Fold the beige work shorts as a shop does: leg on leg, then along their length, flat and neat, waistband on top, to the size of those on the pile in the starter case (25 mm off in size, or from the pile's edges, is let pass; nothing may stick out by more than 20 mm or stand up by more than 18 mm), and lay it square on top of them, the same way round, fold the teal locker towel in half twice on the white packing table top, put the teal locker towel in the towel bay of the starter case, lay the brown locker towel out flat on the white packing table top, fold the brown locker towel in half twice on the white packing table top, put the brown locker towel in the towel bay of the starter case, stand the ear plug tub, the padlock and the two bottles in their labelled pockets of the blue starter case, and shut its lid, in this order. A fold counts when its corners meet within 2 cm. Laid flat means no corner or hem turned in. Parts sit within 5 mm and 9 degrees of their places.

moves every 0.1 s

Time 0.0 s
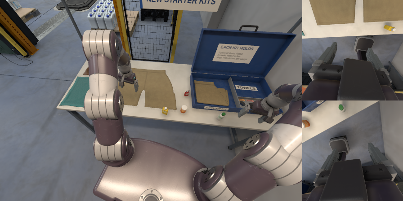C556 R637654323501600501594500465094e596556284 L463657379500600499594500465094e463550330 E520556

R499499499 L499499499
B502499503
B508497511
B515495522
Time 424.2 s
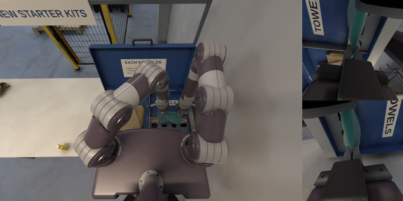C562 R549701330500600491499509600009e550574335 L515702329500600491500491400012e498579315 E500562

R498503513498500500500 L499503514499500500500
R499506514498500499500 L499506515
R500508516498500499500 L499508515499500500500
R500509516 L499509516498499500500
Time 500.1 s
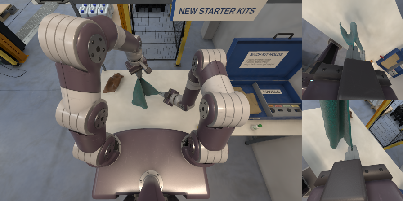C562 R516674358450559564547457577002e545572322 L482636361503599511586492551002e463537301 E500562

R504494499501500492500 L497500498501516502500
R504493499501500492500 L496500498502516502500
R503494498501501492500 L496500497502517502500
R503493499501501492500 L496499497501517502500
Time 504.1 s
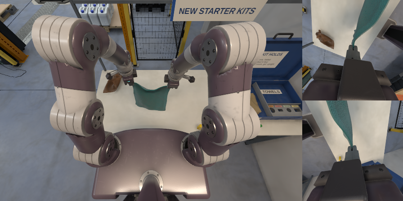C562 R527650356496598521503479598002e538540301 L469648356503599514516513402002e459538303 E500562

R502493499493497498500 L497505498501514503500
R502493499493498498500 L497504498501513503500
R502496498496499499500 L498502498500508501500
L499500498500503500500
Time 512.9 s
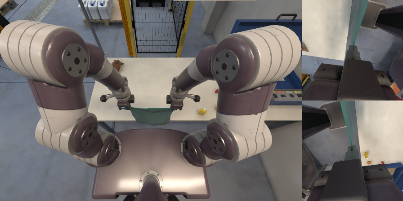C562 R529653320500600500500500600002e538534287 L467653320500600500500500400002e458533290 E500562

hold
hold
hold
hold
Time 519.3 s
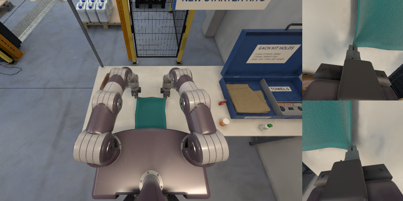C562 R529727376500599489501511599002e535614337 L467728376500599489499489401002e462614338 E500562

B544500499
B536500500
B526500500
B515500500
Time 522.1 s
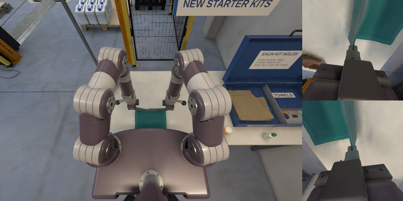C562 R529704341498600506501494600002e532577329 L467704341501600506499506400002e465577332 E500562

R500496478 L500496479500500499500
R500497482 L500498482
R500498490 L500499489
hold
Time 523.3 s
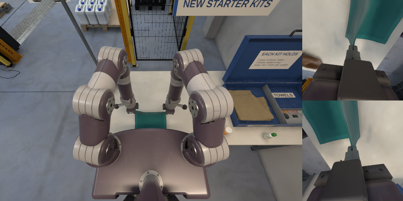C562 R529703335499600507501493600002e530576327 L467704335502600507500507400002e466576331 E500562

R500499502 L500500502 B498500500
R500499505 L500499505 B495500500
R500499507 L500499507 B492500500
R500499509 L500499509 B489500500
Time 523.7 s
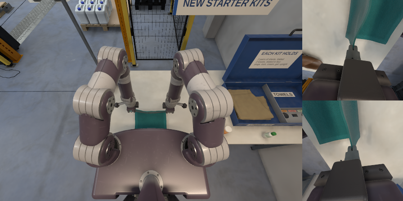C562 R529703338499600507501493600002e531576327 L467704338502600507500507400002e466576331 E500562

R500499511 L500498511 B487500500
R500499512 L500498512 B486500500
R500499514 L500499513 B486500500
R500500514 L500500514 B486500500
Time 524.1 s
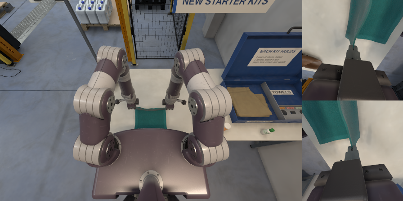C562 R529703344499600507501493600002e532577329 L467704344502600507500507400002e465577333 E500562

R500500513 L500499514 B487500500
R500499512e501500509 L500499511e499501500 B488500500
R500499509 L500499509501500500500 B489500500
R500499507 L500499507 B491500499
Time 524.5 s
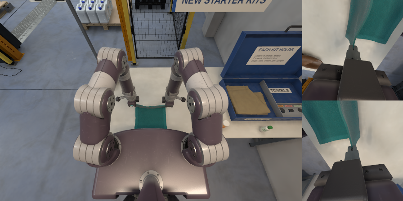C562 R529704349499600506501494600002e532578332 L467705349502600507500507400002e464578333 E500562

R500499504 L500499504 B495500499
R500499502 L500499502
hold
hold
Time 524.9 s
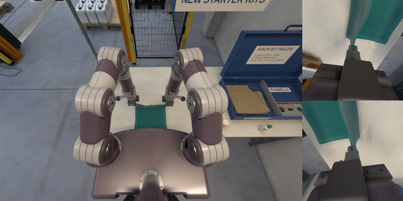C562 R529704350499600507501493600002e532578331 L467705350502600507500507400002e464578333 E500562

hold
hold
Re499499507 Le500500499
hold
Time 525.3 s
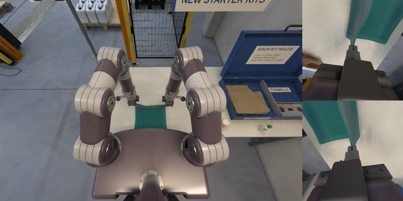C562 R529704350499600507501493600002e532578333 L467704350502600507500507400002e464578333 E500562

hold
hold
hold
hold
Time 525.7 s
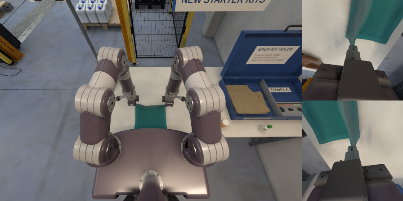C562 R529704350499600507501493600002e532578333 L467705350502600507500507400002e464578333 E500562

hold
hold
hold
hold
hold
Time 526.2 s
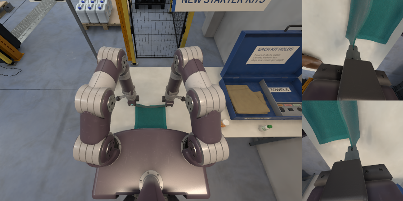C562 R529704350499600507501493600002e532578333 L467705350502600507500507400002e464578333 E500562

R499503496503500500500 L502503497504500500500
R500507494507500500500 L501507494508500500500
R501510492511500499500 L499510492510500501500
R500511491513500499500 L499511491512500501500
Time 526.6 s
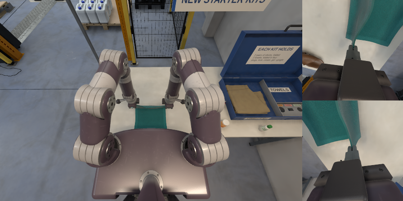C562 R529707348499599516501484599002e530581333 L467708348501599516500516401002e465581332 E500562

R500512490513500499500 L500512490513500501500
R500512491513500500500 L500512490512500500500
R500510492511500500500 L500511492511500500500
R500508493509500500500 L500508494509500500500
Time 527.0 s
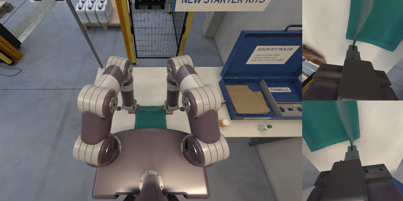C562 R528712345500594533501467594002e526589333 L467713345501594533499533406002e469589332 E500562

L500504495505500500500
R500501498502500500500 Le499501483
Le498499483
Le497498483
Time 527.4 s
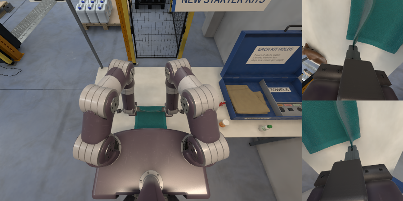C562 R529714344500593537501463593002e525592332 L467714344501593537499537407002e469592331 E500562

Le497498483
Le497498483
R500498499 Le498498483
Le498498483
Le498498483
Le498498483
Le498498483
Le498498483
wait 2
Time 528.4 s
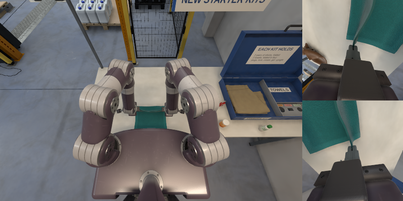C562 R529713344500593537501463593002e525591332 L467714344501593537499537407002e469592331 E500562

B496500500
B484500500
B468500500
B456500500
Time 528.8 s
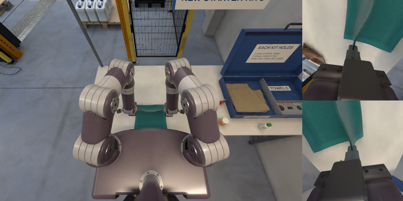C562 R529714341500593536501464593002e525591328 L467715341501593536499536407002e470591328 E500562

B450500500
R500498497 B450500500
B457500500
B471500500
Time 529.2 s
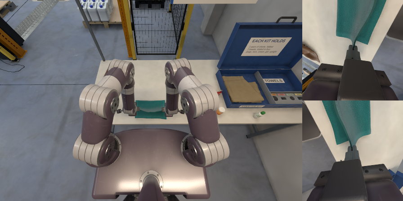C561 R529713345500593538500462593002e525591335 L467714345501593538499538407002e470592334 E500562

B488500500
hold
hold
hold
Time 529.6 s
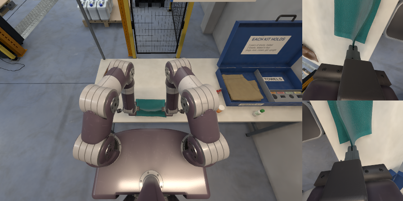C562 R529713343500593537501463593002e525591332 L467714344501593537499537407002e469592331 E500562

hold
hold
hold
hold
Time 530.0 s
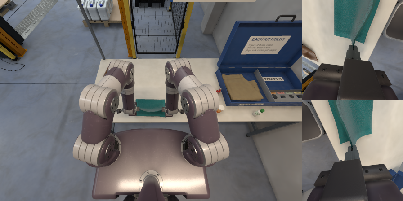C562 R529713344500593537500463593002e525591333 L467714344501593537499537407002e470592332 E500562

hold
hold
R500499498 L500499498
R500498498 L500498498
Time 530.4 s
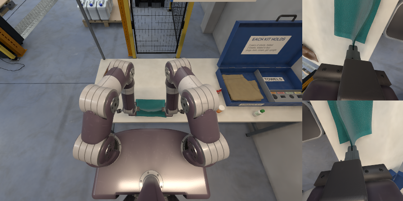C562 R529713343500593537501463593002e525591332 L467714344501593537499537407002e469592331 E500562

R500495502501500500500 L500495502501500500500
R500492507 L500491507502500500500
R500490510502500500500 L500489510502500500500
R500488512503500500500 L499488511502500500500
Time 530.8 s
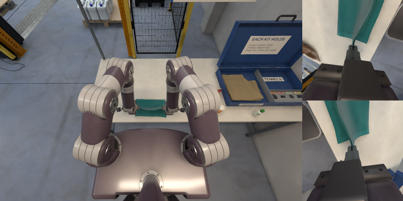C562 R529710346500592538500462592002e526589332 L467711347501592539499539408002e469589331 E500562

R499487514503500500500 L499487513503500500500
R499486515503500500500 L500486514504500500500
R499485516503500500500 L500485516
R500485518504500500500 L499484518503499501500
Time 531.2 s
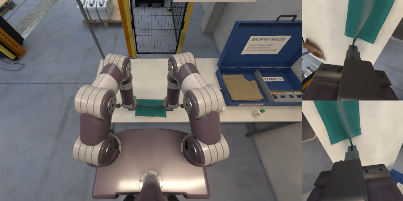C562 R528705353500591542500458591002e527583331 L467705353501591542499542409002e467583331 E500562

R500486519504500500500 L499485519504499501500
R500486520504500500500 L500485520505500500500
R500485522504500500500 L500485521504500500500
R500485523503500500500 L500484522503500500500
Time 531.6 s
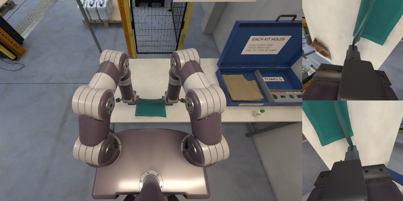C562 R528698362500588547500453588002e529578331 L467699362500588547500547412002e466579330 E500562

R500485523503500500500 L500484524503500500500
R500484524503500500500 L500484525503500500500
R500486525503500500500 L500486525503500500500
R500488525503500500500 L500488525503500500500
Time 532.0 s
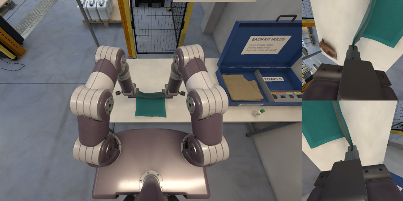C562 R528692373500587550500450587002e531574330 L467693374500586550500550414002e464575330 E500562

R499492526503500500500 L500492525503500500500
R499496526503500500500 L500495526504500500500
R500502526504500500500 L499501526504500500500
R501506523504500500500 L500505524504500500500
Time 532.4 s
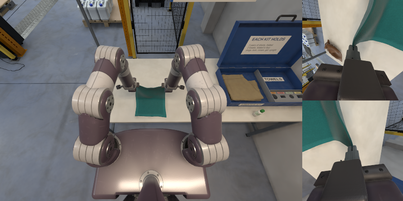C562 R528691384500585553500447585002e532576332 L467691384500584554500554416002e463577332 E500562

R500511511 L500511511
R500515499 L500516498501500500500
R500516490500500500500 L500516490500500500500
R500515486499500500500 L500515486499500500500
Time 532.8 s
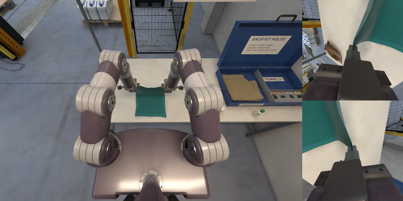C562 R528697387500584555500445584002e532583334 L467698387500583555500555417002e463583334 E500562

R500512484 L500512484
R500508484499500500500 L500508485499500500500
R500505485 L500505485
R500503487 L500503487499500500500
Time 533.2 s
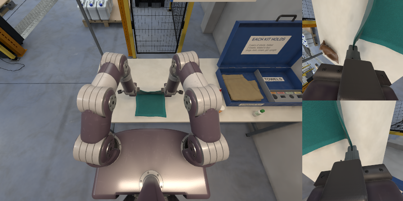C562 R528702381500585553500447585002e531585335 L467702381500584554500554416002e464585334 E500562

R500501491 L501501491
hold
L500500499
hold
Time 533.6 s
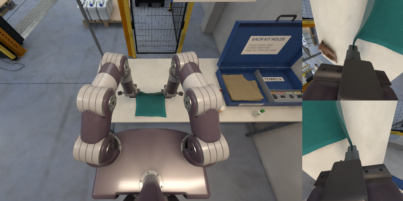C562 R528702379500585553500447585002e531585334 L467703379500585553500553415002e464586334 E500562

R500500499500500500500
hold
hold
hold
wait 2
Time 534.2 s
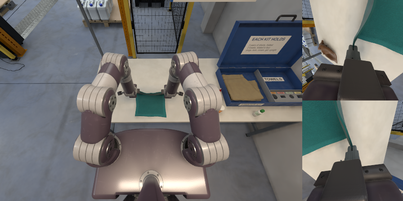C562 R528703379500585553500447585002e531585334 L467703379500585553500553415002e464586334 E500562

R500503495 L500503495
R500507491 L500508491501500500500
R500511488501500500500 L500511488
R500513486502500500500 L500512487502500500500
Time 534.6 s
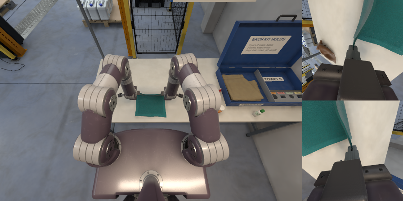C562 R528706376500585553500447585002e530588335 L467706376500585553500553415002e465588334 E500562

R500514484 L500515484
R500516482502500500500 L500517482502500500500
R500516481502500500500 L500516481502500500500
R500517481502500500500 L500517480502500500500
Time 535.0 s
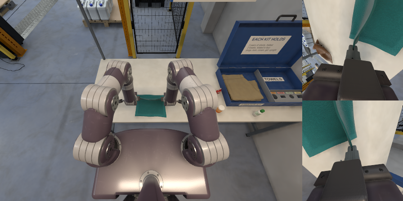C562 R528713368500583555500445583002e528596335 L467714368500583555500555417002e466596334 E500562

R500517480504500500500 L501518479504500500500
R501517478506500500500 L501518479506500500500
R501517477506500500500 L500517478506500500500
R500516478506500500500 L500516478506500500500
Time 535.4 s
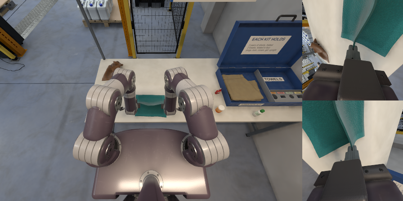C562 R528721359500580560500440580002e526607333 L467722360500579561500561421002e469607333 E500562

R500514480506500500500 L500515479506500500500
R501513480506500500500 L500514480506500500500
R500512481506500500500 L501512481506500500500
R500511483505500500500 L500511483505500500500
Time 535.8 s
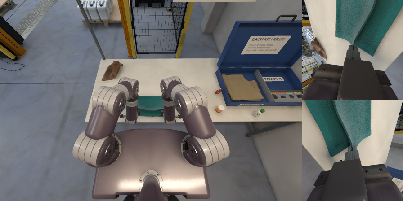C562 R528727351500574567500433574002e522618330 L467728351500574567500567426002e473618329 E500562

R500509485504500500500 L500509485504500500500
R500507487503500500500 L500507487503500500500
R500503493502500500500 L501503493
R500500497 L500500497501500500500
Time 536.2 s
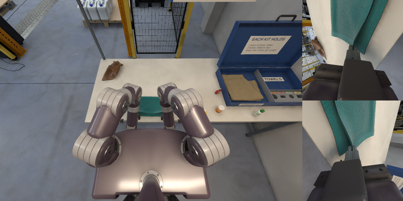C562 R528730347500571570500430571002e519625327 L467731346500571570500570429002e475625326 E500562

hold
hold
R500501497501500500500 L500501498501500500500
R500502495502500500500 L501502496502500500500
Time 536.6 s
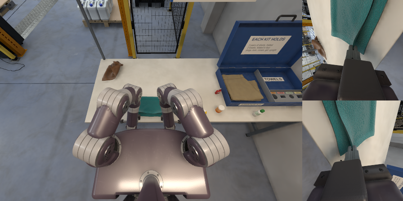C562 R528731345500571571500429571002e519625326 L467732346500571571500571429002e475625326 E500562

R500502494502500500500 L501502494502500500500
R501502493502500500500 L500502493502500500500
R501503492503500500500 L500503493503500500500
R500503492503500500500 L500503493
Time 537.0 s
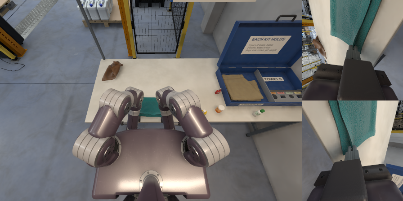C562 R528733343500568573500427568002e517629324 L467733343500568573500573432002e477629324 E500562

R500502493502500500500 L500502494502500500500
R500501494502500500500 L500501496
L500501497
L500500498501500500500
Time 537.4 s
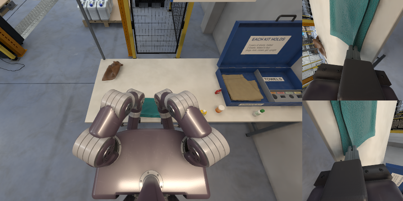C562 R528733341500567574500426567002e516631322 L467734342500567574500574433002e478631322 E500562

R500500499
hold
hold
R500497500 L500497500
R500495502499500500500 L500495502
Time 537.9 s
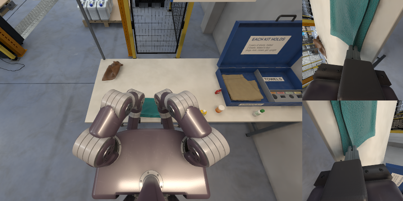C562 R528733341500567574500426567002e516631322 L467733342500567574500574433002e478631322 E500562

R500494503 L500494503499500500500
R500493503 L500493503
R500492502500500500500 L500492503
R500490501499500500500 L500491501500500500500
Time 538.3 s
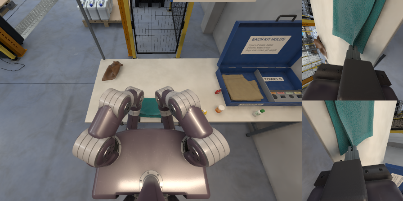C562 R528730343500568573500427568002e516628324 L467731343500568573500573432002e477627324 E500562

R500489500 L500489500499500500500
R500488499 L500488499
R500489499500500500500 L500489499
R500493498 L500492498500500500500
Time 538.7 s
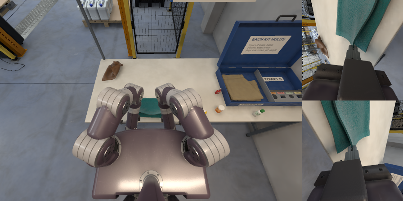C562 R528726343500569572500428569002e516623325 L467726344500569572500572431002e477622325 E500562

R500500496501500500500 L500499496501500500500
R500506494502500500500 L500505494502500500500
R500508494502500500500 L500508494502500500500
R500508494 L500509494
